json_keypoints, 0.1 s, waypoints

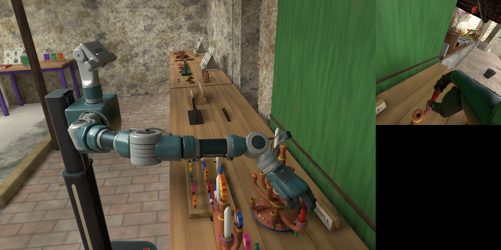R 793 -413 206, 38 5 -92, 45 -88 13, 28, tips 15 25 124, 23 69 126, 6 69 125, -10 40 65, -22 39 58. Base. Camera 525 -1064 759, -8 91 -40, 100 6 -6
{"arm": {"points": [747.4, -419.0, 317.0, 781.6, -391.3, 202.8, 803.5, -433.8, 209.2], "thumb": [15.0, 25.3, 124.5], "index": [23.3, 68.5, 125.9], "middle": [6.1, 68.6, 125.2], "ring": [-9.8, 39.7, 65.0], "little": [-21.8, 39.5, 58.3]}, "base": [0.0, 0.0, 0.000]}

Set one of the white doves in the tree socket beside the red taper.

{"arm": {"points": [745.1, -419.8, 322.8, 779.2, -391.8, 208.6, 801.4, -434.9, 215.1], "thumb": [14.9, 25.1, 124.5], "index": [23.3, 68.6, 125.9], "middle": [6.1, 68.7, 125.2], "ring": [-9.8, 40.3, 66.0], "little": [-21.2, 39.5, 59.5]}, "base": [0.3, -0.3, 0.000]}
